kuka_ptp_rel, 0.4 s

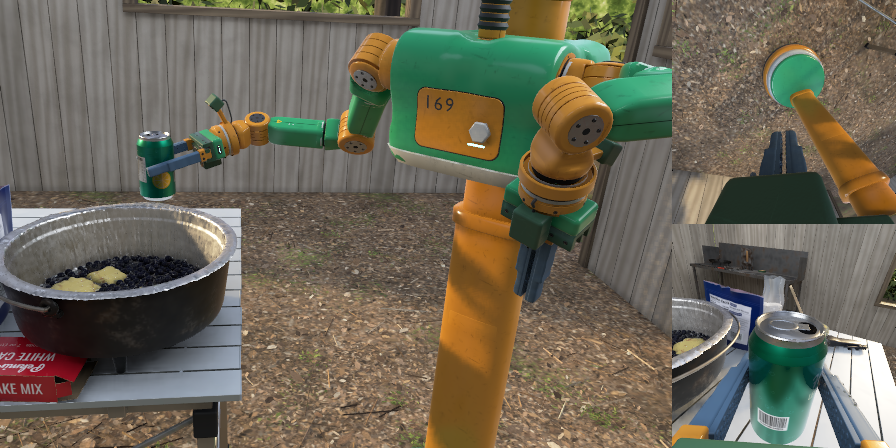R joints -40 24 67 89 -68 38 -72, 250 -556 174, 90 -38 -23, -38 -92 2, 64. L joints 107 52 -108 97 -61 94 -147, 300 188 201, -35 -13 -93, -14 -97 19, 3. Torso joints 734. Camera 925 361 508, -76 -54 -37, -60 80 5

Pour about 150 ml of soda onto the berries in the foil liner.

R: PTP_REL {A1 13.25, A2 -1.57, A3 -0.69, A4 -20.84, A5 4.25, A6 7.38, A7 -22.39}
R: GRIP(55.0)
L: PTP_REL {A1 0.04, A2 0.08, A3 0.00, A4 0.15, A5 -0.01, A6 -0.02, A7 0.07}
L: GRIP(6.7)
